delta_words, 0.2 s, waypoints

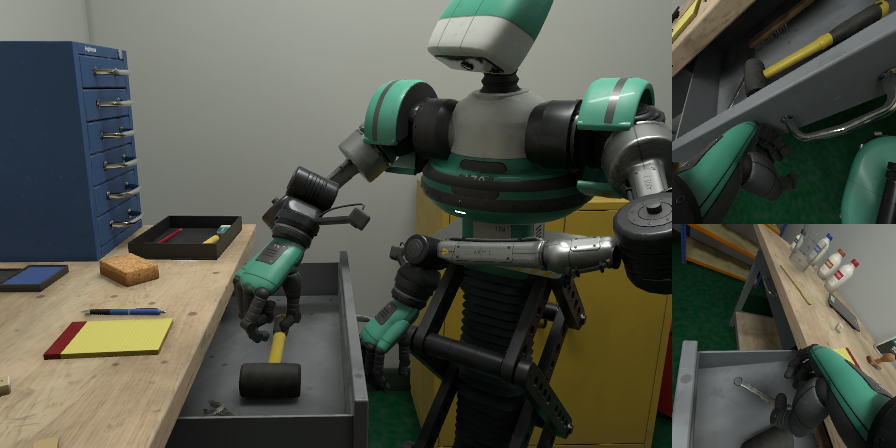R -89 345 707, 0 100 0, -62 0 -78, 13, tips 17 27 107, 17 67 108, 6 44 74, -10 40 65, -21 39 58. L 91 473 832, 24 97 7, 93 -25 27, 25, tips 15 -27 124, 21 -67 125, 4 -66 125, -12 -67 122, -28 -70 109. Camera 493, 0 25 97, 100 0 0

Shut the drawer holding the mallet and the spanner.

R left 2 up 48 away 7 tipaway 0t500500500i500499500m500500500r500500501l500499501 L left 39 down 3 near 3 tipnear 1 cw 2 tipleft 4 open 1t500500500i500501500m500499500r500500500l500500500
